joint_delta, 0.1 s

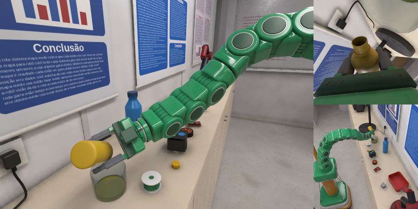R joints -30 12 22 25 -78 -11 -29, 767 380 153, 54 80 -24, -65 22 -73, 58. Camera 464 627 404, 43 -85 -32, -90 -45 -1

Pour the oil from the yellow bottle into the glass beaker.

R479495505498493518419490
